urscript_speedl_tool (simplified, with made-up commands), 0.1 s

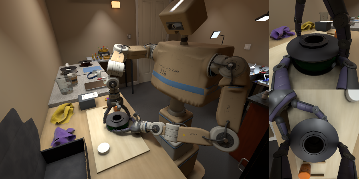R -119 485 598, 0 100 0, -93 0 -37, 126, tips 0 -75 146, 0 74 146. L -100 521 588, -87 24 44, 45 0 89, 115, tips 0 68 147, 0 -64 147. Base. Camera 542, -1 45 90, 100 3 0

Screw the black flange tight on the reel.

right: speedl(in_tool([0.000, 0.000, -0.013, 0.00, 0.00, 0.00]), a=5)
right: rq_move(0)
right: set_thumb([0.000, -0.026, -0.021])
right: set_index([0.000, 0.024, -0.011])
left: speedl(in_tool([0.000, 0.000, 0.000, 0.00, 0.00, 0.00]), a=5)
left: rq_move(53)
left: set_thumb([0.000, -0.011, -0.010])
left: set_index([0.000, 0.013, -0.010])
set_base([0.000, 0.000, 0.00])
